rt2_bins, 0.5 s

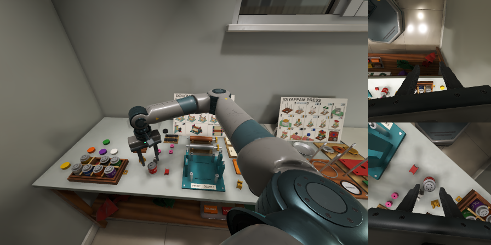R 535 -140 96, 0 0 -100, 17 98 0, 58. L 436 408 269, 23 -13 -96, 50 87 0, 58. Base. Head -36 36. Camera 126 -50 611, 65 -48 -59, -59 -81 0

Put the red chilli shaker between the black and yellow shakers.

0 127 128 111 128 128 128 140 128 128 128 128 128 128 140 128 128 128 128 128
